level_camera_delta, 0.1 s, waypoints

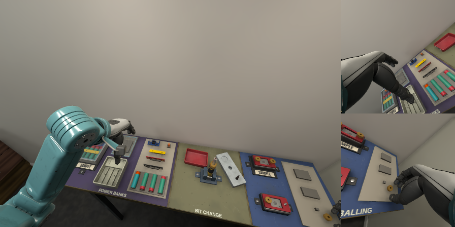R 529 556 103, 0 100 0, 67 0 74, 31, tips 15 24 124, 24 70 125, 6 70 125. L -152 410 283, 0 100 -1, -18 -1 -98, 96, tips 15 12 123, 21 -106 124, 4 -106 125. Base. Camera 1412, 0 69 73, 100 0 0

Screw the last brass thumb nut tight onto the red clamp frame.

R502501500500497500501t499501499i499501500m500500500 L500500500501500500500 B500501500
